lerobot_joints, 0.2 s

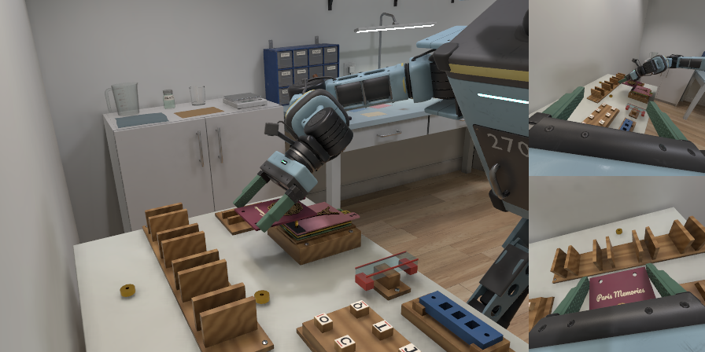R joints 108 43 -85 115 -152 76 78, 621 -171 109, 80 1 -60, 1 -100 0, 99. L joints 8 72 39 127 -41 45 -60, 433 292 285, 47 -87 -13, -88 -45 -17, 110. Torso joints 343. Base. Camera 890 516 451, -37 -86 -35, -91 42 -6
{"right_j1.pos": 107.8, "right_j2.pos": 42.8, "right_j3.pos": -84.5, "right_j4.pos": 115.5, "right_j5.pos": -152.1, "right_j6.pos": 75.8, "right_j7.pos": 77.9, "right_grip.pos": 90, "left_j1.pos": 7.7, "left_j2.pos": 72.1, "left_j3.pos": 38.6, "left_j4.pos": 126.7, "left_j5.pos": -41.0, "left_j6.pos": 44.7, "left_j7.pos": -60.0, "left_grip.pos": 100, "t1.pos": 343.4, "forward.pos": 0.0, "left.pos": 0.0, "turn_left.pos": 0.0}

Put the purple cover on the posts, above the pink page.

{"right_j1.pos": 106.5, "right_j2.pos": 48.1, "right_j3.pos": -84.9, "right_j4.pos": 126.7, "right_j5.pos": -153.6, "right_j6.pos": 80.8, "right_j7.pos": 81.3, "right_grip.pos": 81, "left_j1.pos": 7.7, "left_j2.pos": 72.1, "left_j3.pos": 38.7, "left_j4.pos": 126.7, "left_j5.pos": -41.1, "left_j6.pos": 44.7, "left_j7.pos": -59.9, "left_grip.pos": 100, "t1.pos": 343.1, "forward.pos": -0.2, "left.pos": -0.2, "turn_left.pos": 0.0}
